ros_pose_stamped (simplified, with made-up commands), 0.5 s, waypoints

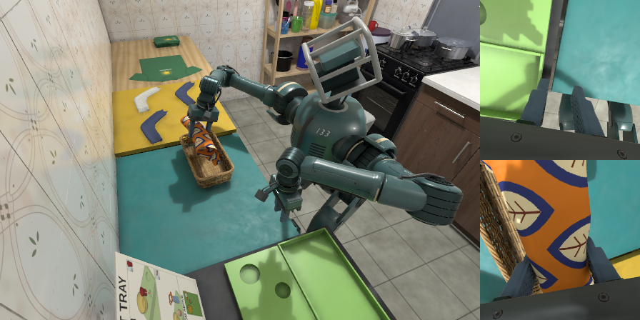R 441 -279 176, 29 -4 -96, 95 -12 29, 55. L 380 191 164, 0 0 -100, -21 -98 0, 30. Base. Camera 741 532 810, -39 -63 -67, -86 51 2
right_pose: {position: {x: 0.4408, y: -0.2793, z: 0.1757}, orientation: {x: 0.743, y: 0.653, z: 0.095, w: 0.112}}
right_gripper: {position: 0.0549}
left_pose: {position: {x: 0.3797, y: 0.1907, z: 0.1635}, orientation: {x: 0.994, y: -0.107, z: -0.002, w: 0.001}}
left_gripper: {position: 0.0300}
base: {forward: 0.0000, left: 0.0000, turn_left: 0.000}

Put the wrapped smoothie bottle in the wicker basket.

right_pose: {position: {x: 0.4436, y: -0.2841, z: 0.1263}, orientation: {x: 0.743, y: 0.653, z: 0.095, w: 0.112}}
right_gripper: {position: 0.0458}
left_pose: {position: {x: 0.3798, y: 0.1909, z: 0.1636}, orientation: {x: 0.994, y: -0.107, z: -0.002, w: 0.001}}
